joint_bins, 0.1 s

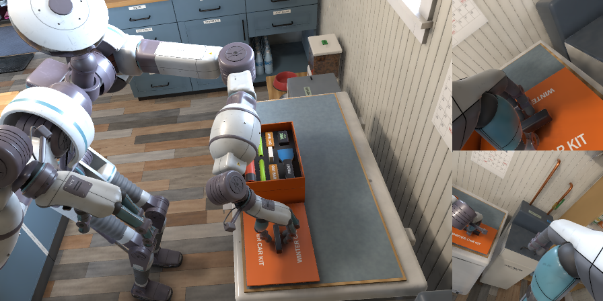R joints 17 76 62 129 91 -107 27, 426 -503 418, 0 -1 -100, 100 0 0, 119, tips 21 -14 152, 30 130 154, 6 130 155. L joints 115 0 -103 90 49 -88 108, 708 -248 44, 4 1 -100, -98 -21 -4, 32, tips 22 -31 153, 34 -84 155, 9 -84 155. Torso joints 438. Base. Camera 801 -865 1018, -22 69 -69, 97 19 -13

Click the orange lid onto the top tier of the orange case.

128 128 128 128 128 128 128 255 128 128 128 128 128 128 128 128 128 128 128 128 128 128 128 128 64 128 126 128 128 130 128 128 130 128 128 128 128 128
